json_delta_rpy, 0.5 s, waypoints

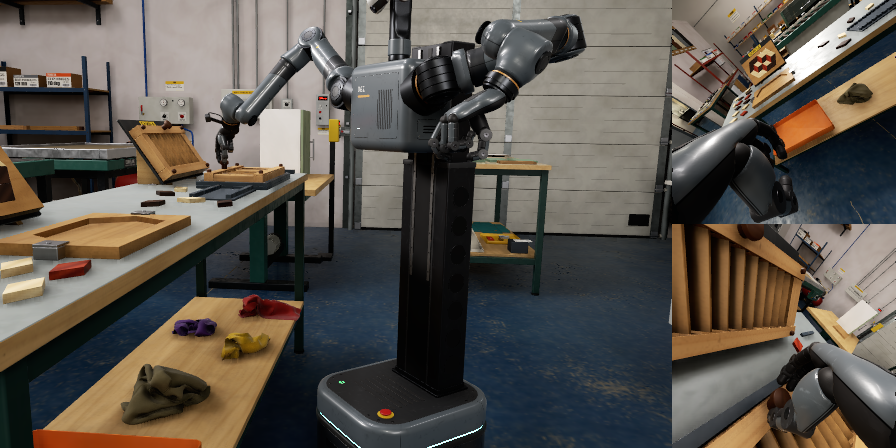R 325 -681 935, -1 -3 -100, -15 -99 3, 34, tips 17 20 124, 26 71 124, 6 72 125, -13 42 60. L 321 548 995, 1 0 -100, -91 42 -1, 12, tips 18 -27 107, 26 -66 109, 6 -44 75, -13 -40 67. Base. Camera 1055 1316 1051, -51 -84 -17, -85 52 2

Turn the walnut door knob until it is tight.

{"right": {"position": {"x": -1.7, "y": 2.8, "z": 1.0}, "rotation": {"roll": 0.2, "pitch": 0.0, "yaw": 57.9}, "grip": 0.34, "thumb": {"thumb_x": 0.1, "thumb_y": 2.4, "thumb_z": 0.1}, "index": {"index_x": 0.5, "index_y": 0.4, "index_z": 0.0}, "middle": {"middle_x": 0.0, "middle_y": -0.1, "middle_z": -0.7}, "ring": {"ring_x": 0.1, "ring_y": -1.7, "ring_z": 6.7}}, "left": {"position": {"x": 0.0, "y": -0.4, "z": 0.3}, "thumb": {"thumb_x": -0.1, "thumb_y": 0.0, "thumb_z": 0.0}, "index": {"index_x": 0.3, "index_y": 0.1, "index_z": 0.0}, "middle": {"middle_x": 0.0, "middle_y": 0.2, "middle_z": -0.2}, "ring": {"ring_x": -0.1, "ring_y": 0.0, "ring_z": 0.1}}}
